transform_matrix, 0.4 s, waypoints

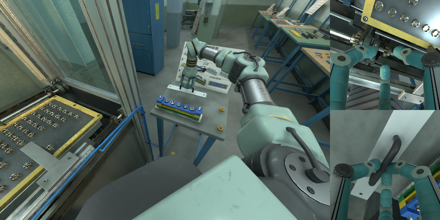R 585 -450 93, 0 1 -100, -64 77 0, 6, tips 0 -16 146, 6 6 143, -5 6 143. L 349 470 225, 0 0 -100, 100 2 0, 32, tips 0 24 147, 21 -12 147, -20 -12 147. Base. Head -27 47. Camera 97 -36 532, 61 -31 -73, -45 -89 0
right matrix: -0.768 -0.640 0.002 0.585 -0.640 0.768 0.006 -0.450 -0.005 0.004 -1.000 0.093; gripper: 0.006; thumb: 0.000 -0.016 0.146; index: 0.006 0.006 0.143; middle: -0.005 0.006 0.143
left matrix: -0.021 1.000 -0.004 0.349 1.000 0.021 -0.002 0.470 -0.002 -0.004 -1.000 0.225; gripper: 0.032; thumb: 0.000 0.024 0.147; index: 0.021 -0.012 0.147; middle: -0.020 -0.012 0.147
base: 0.000 0.000 0.000
head: -0.468 0.821

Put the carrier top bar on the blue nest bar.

right matrix: -0.785 -0.619 0.014 0.496 -0.620 0.785 -0.014 -0.342 -0.003 -0.020 -1.000 0.172; gripper: 0.000; thumb: 0.000 0.002 0.136; index: -0.007 -0.004 0.132; middle: 0.009 -0.005 0.132
left matrix: -0.021 1.000 -0.004 0.349 1.000 0.021 -0.003 0.470 -0.003 -0.004 -1.000 0.225; gripper: 0.031; middle: -0.020 -0.011 0.146
base: 0.000 0.000 0.001
